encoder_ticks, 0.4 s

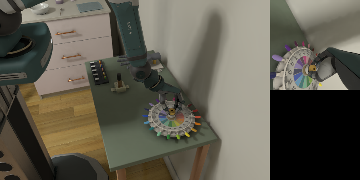R joints 8 59 111 -30 -29, 590 -73 868, 8 -30 -95, 97 26 0, 19, tips 15 30 124, 21 64 125, 4 64 126. Torso joints 785. Base. Camera 374 -697 1517, 9 76 -64, 99 -13 -2
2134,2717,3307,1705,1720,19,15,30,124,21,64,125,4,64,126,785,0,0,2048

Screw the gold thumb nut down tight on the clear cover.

2154,2712,3287,1769,1995,3,19,61,111,20,45,118,5,51,120,785,0,0,2048
